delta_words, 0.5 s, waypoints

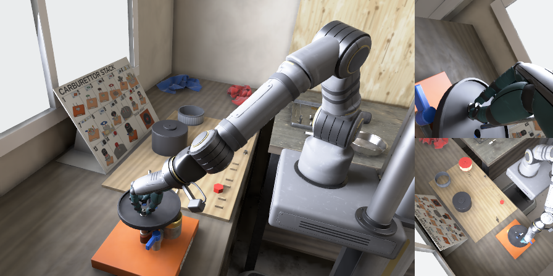R -93 461 482, -12 98 18, -99 -12 2, 0, tips 12 31 106, 13 49 106, 5 37 63. Base. Camera 1430, 4 49 87, 100 -9 0

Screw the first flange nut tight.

R down 2 away 1 tipaway 0 open 1t501513496i502488497m500500497 B500500500
